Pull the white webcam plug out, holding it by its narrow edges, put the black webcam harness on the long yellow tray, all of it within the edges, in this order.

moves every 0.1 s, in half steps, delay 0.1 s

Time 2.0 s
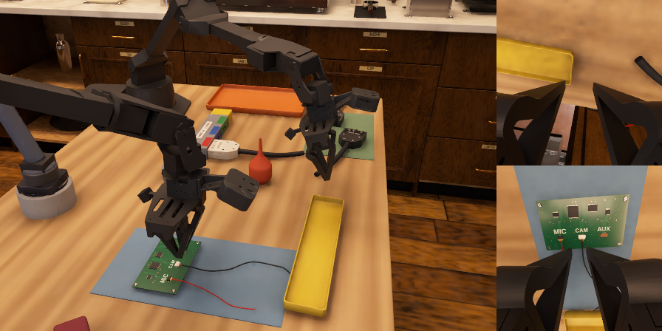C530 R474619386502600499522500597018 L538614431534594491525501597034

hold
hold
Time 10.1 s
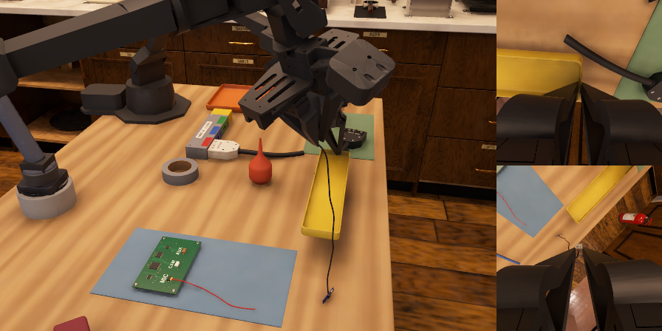C530 R522564376534592519574461555008 L546615452536593493533494594002

R485430489508530508500 L475498385
R483446485509530507500 L475498389
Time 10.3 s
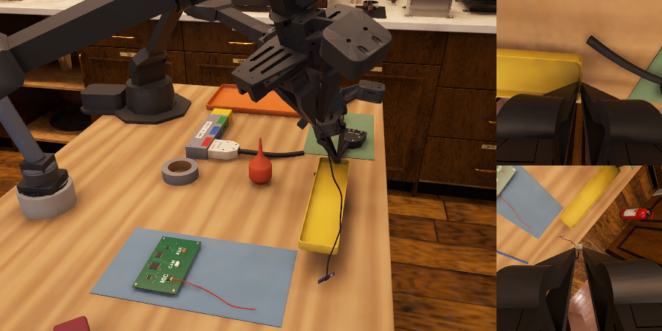C530 R520556375532593518580463547008 L544616442536593494533494594002

R478456483509530507500 L476498397
R478464483511530506500 L482502416
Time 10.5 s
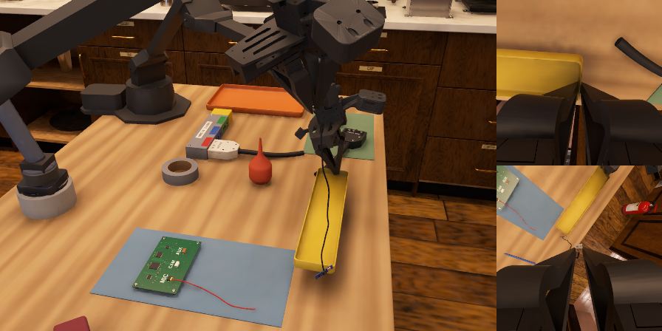C530 R519553374531593517585464539008 L542617434536593494533494594002

R478464483510530504500 L490508441
R479464485510530504500 L495520467
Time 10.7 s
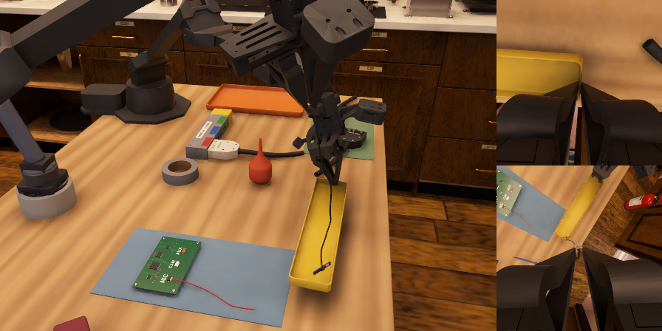C530 R518553373529594516589467531008 L541619428536593494533494594002

R476462484510528504500 L499524487
R479462487509520501500 L501514493497500497500
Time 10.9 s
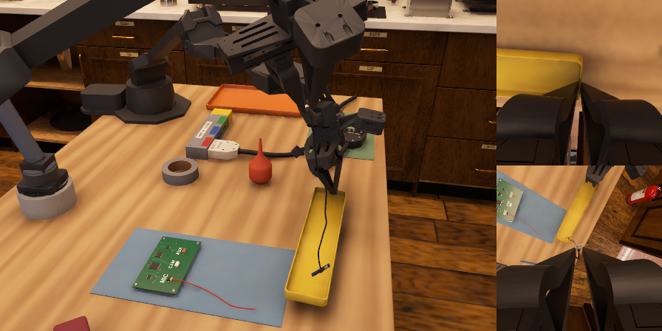C530 R517554373528595516592469525008 L540621426536593494533493594002

R483460490507512497500 L502504495497500499522
hold
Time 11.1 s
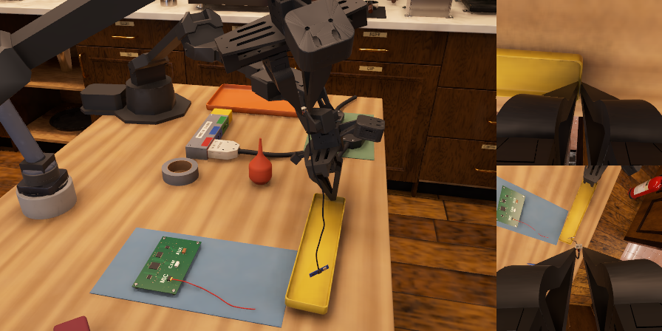C530 R516554372526595515594471518008 L540624426536593494533493594003

hold
hold
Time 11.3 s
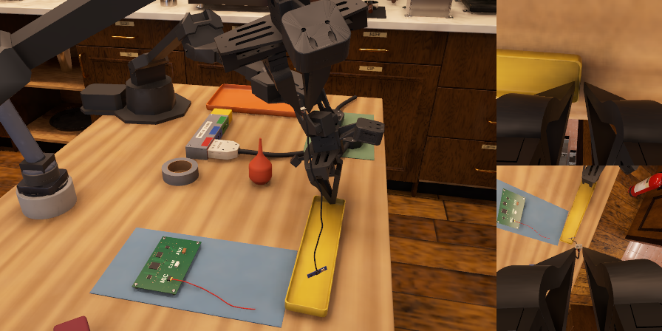C530 R516554372526595515594472517008 L540625426536593494533493594020

hold
hold
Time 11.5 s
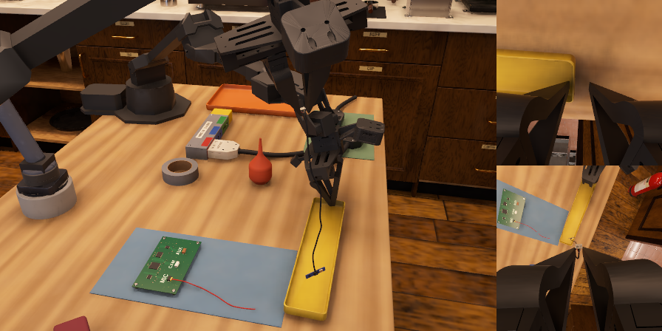C530 R516554372526595515594472517008 L540625426536593494533493594024

hold
hold
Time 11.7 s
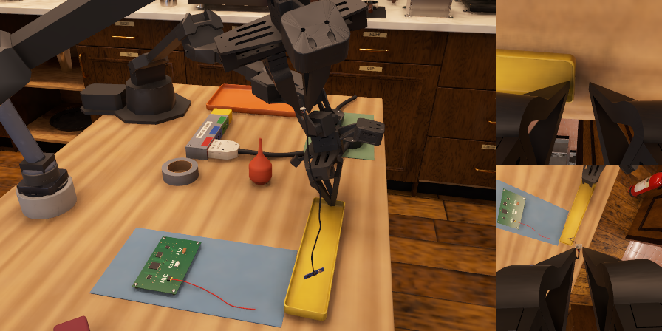C530 R516554372526595515594472517008 L540625426536593494533493594024

hold
hold
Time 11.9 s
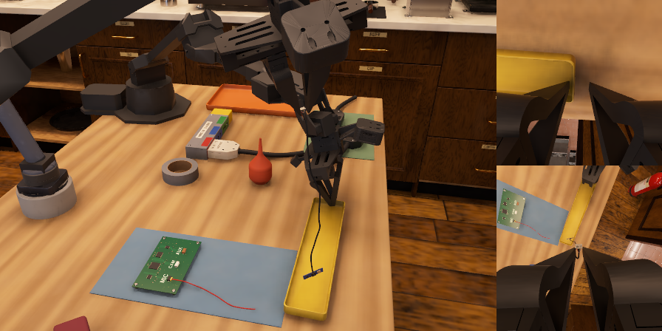C530 R516554372526595515594472517008 L540625426536593494533493594024

hold
hold
